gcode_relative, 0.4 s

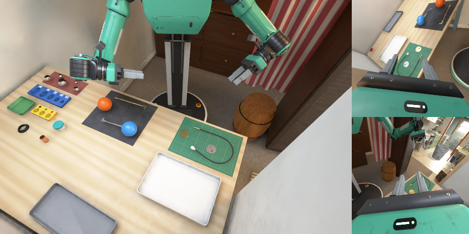R 525 -130 336, -20 94 -28, 84 31 45, 30. L 489 253 289, 40 -72 -57, -84 -5 -53, 64. Base. Camera 1084 31 842, -58 -2 -81, -4 100 0

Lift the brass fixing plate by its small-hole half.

T1 G91 G1 X17.1 Y12.0 Z-13.9 A1.3 B-11.3 C11.8 S30.1
T2 G91 G1 X28.0 Y-62.1 Z-69.1 A15.3 B2.0 C-21.4 S64.4
